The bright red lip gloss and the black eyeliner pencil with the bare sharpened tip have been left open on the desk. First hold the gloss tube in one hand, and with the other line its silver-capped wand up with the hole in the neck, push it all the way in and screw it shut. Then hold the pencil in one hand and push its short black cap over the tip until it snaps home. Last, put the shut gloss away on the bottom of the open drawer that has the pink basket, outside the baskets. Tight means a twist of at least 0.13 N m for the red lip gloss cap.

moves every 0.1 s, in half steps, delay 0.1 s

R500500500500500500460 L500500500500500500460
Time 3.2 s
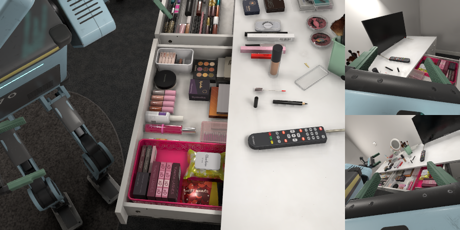C554 R413673359590508544539534414110e321732332 L497677469549508413419541458110e412720536

R509504505498500500460 L505506495504502501460
R524512511496500499460 L516518485510506502460
R544524522491500497466 L529532475521510503460
R563536531486500498500 L540546468529514504465
R572540536484500498500 L543552463531516505500
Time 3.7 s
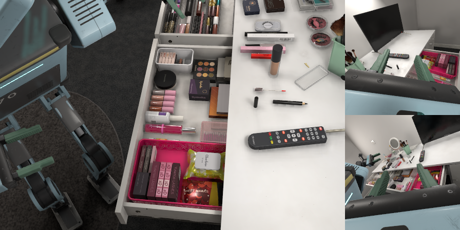C554 R422678363590510543540527412061e328734334 L503683464542522412415545471044e421714541

R576542535484500498500 L545554463533516505500
R576542537483498496500 L545552463533516505500
R576542537483498496500 L547552463533516507500
R576542537483500496500 L547554465533514507500
R576542537484500498500 L545552465533516505500
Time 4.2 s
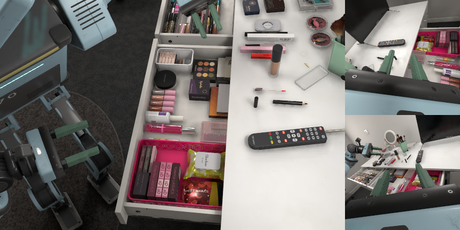C554 R443689373589514543541512410061e341737341 L515698454526551418410544499038e445699544

R572540536486500498500 L544550467533516505500
R565536531486500498500 L542548467531514505500
R552530525488500498500 L533538475525512504500
R535520517491500497500 L522526483516508502500
R518510509 L513514492513524480500
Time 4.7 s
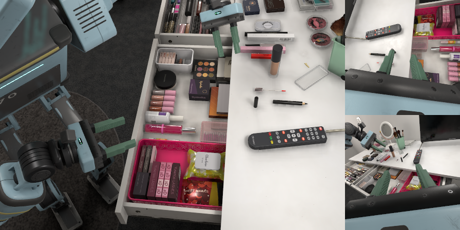C554 R459698381589517541542500409061e352737346 L525710446513571431410538521038e465688538

L504504497515554449500
R500500500 L500498500516572429500e502508498
L500498500515578423500
L500500500513578425500
L500500500515578425500
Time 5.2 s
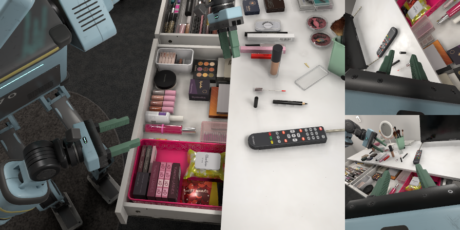C554 R460699381590517541542500409061e352737347 L526710446513572432475569568038e466691537

L500500500515578423500e500508498
L500500500515578423500
L500500500515578425500
L500500500515580425500
L500500500515580425500e502506498
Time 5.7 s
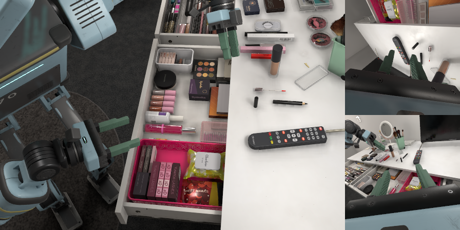C554 R460699381590517541542500409061e352737347 L526710446513572432571541558038e466694536

L500500500515578423500
L500500500515578423500
L500500500515578423500
L500500500515578425500e500508498
L500500500515578425500
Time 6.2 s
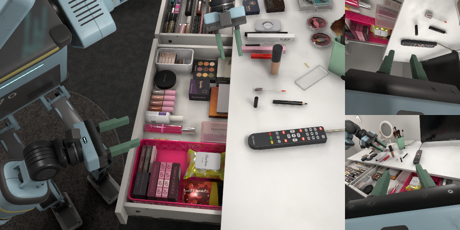C554 R460699381590517541542500409061e352737347 L526710446513572432598479497038e467696535

L500500500515578425500
L500502502515578423500e500504498
L500500500515578423500
L500500500515578425500
L506504499516560443500
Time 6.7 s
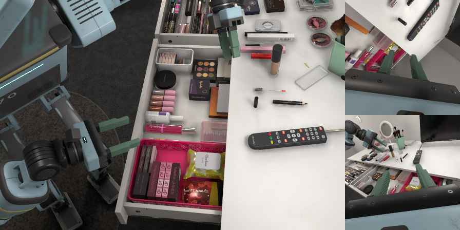C554 R460699381590517541542500409061e352737347 L526710446513572432526431432038e467698534

L512514498518530469500
L518524497522510487500
L526532496529506490500
L532538495533508489500
L532538495533508489500
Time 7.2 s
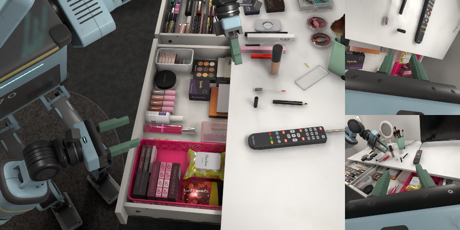C554 R460699381590517541542500409061e352737347 L531717445516584448500447415038e474692530

L532536495534506487500
L532538495534506487500
L534538495534508487500
L534536497534508487500
L532534497532508487500
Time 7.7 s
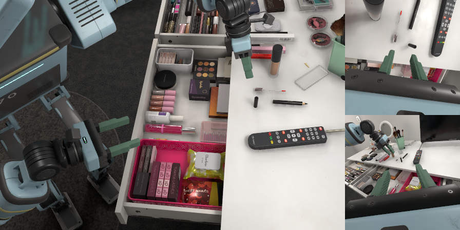C554 R460699381590517541542500409061e352737347 L540727444523594473490475404038e483684524

L530532496531506489500
L524524496525506490500
L518518497517504493500
L508510501510502497500
hold
